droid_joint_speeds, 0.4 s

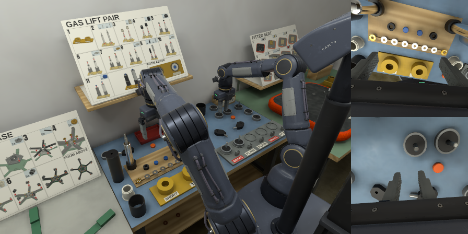R joints 0 28 -5 79 -18 71 8, 517 -300 839, -1 0 -100, -12 -99 0, 30. L joints -20 22 -1 76 -19 89 20, 474 161 963, 0 0 -100, 0 -100 0, 110. Torso joints 333. Base. Camera -136 539 1507, 65 -51 -56, -63 -77 -4

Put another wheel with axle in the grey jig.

[0.09, 0.26, 0.00, -0.43, 0.04, 0.13, -0.14, 0.73, 0.00, 0.00, 0.00, 0.00, 0.00, 0.00, 0.00, 0.00, 0.000, 0.000, 0.000, 0.000]
